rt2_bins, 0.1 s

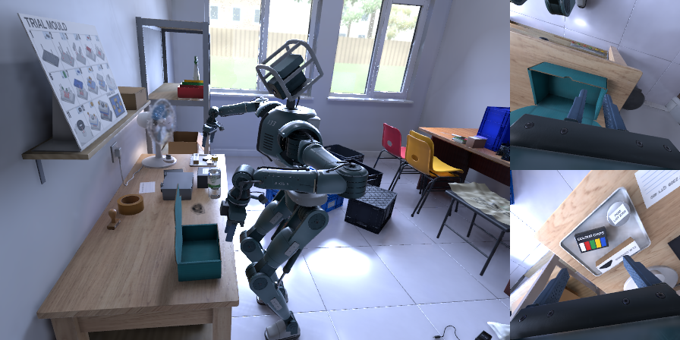R 364 -616 120, 18 -10 -98, 48 88 0, 99. L 330 441 153, 18 -9 -98, 1 100 -9, 30. Base. Camera 418 1223 703, -19 -90 -38, -98 18 6

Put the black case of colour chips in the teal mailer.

0 128 128 127 128 128 128 26 128 128 128 128 128 128 185 128 128 128
